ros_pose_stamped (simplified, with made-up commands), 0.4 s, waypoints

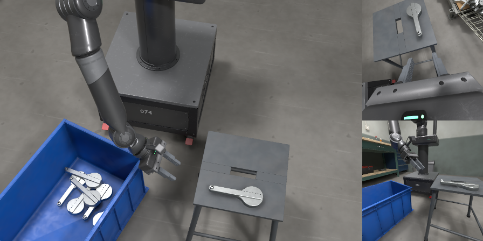R 665 222 490, 3 72 -70, 100 -4 0, 48. Camera 1354 393 1787, -56 -12 -82, -21 98 0
pose: {position: {x: 0.6647, y: 0.2221, z: 0.4903}, orientation: {x: -0.663, y: -0.639, z: -0.283, w: 0.269}}
gripper: {position: 0.0483}

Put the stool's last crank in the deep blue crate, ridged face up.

pose: {position: {x: 0.6660, y: 0.3031, z: 0.4737}, orientation: {x: -0.638, y: -0.645, z: -0.299, w: 0.296}}
